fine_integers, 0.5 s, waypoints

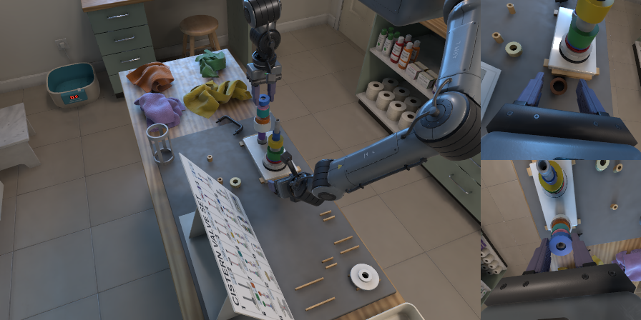R 370 -51 1003, 0 0 -100, 100 0 0, 40. L 397 169 848, 0 -73 -68, -100 0 0, 62. Base. Camera 741 789 1697, -22 -65 -73, -94 35 -2
37006,-5116,100252,22252,22156,-35,4027,39740,16938,84848,17294,-17387,7589,6193,0,0,0

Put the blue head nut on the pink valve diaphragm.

36984,-5146,99318,22532,21865,-36,3182,39758,16931,84871,17294,-17386,7590,6193,9,-5,2
